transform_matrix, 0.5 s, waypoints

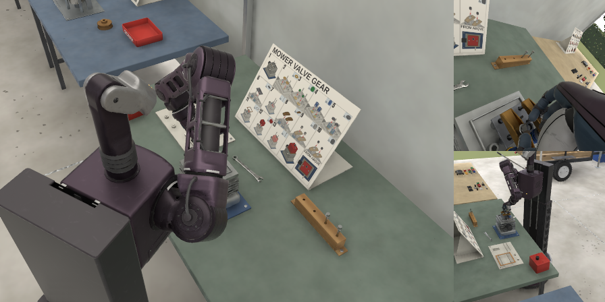R 395 28 190, 1 -1 -100, -11 -99 0, 9, tips 14 24 90, 15 54 91, 6 36 57, -8 35 49, -18 34 45. Base. Camera -376 -467 1080, 62 34 -70, 49 -87 1
matrix: 0.994 -0.113 0.009 0.395 -0.112 -0.994 -0.006 0.028 0.009 0.005 -1.000 0.190; gripper: 0.009; thumb: 0.014 0.024 0.090; index: 0.015 0.054 0.091; middle: 0.006 0.036 0.057; ring: -0.008 0.035 0.049; little: -0.018 0.034 0.045
base: 0.000 0.000 0.000

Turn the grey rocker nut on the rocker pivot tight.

matrix: 0.886 0.464 0.009 0.396 0.464 -0.886 -0.002 0.026 0.007 0.006 -1.000 0.190; gripper: 0.008; thumb: 0.014 0.025 0.090; index: 0.015 0.054 0.092; middle: 0.006 0.037 0.061; ring: -0.008 0.034 0.054; little: -0.018 0.033 0.049
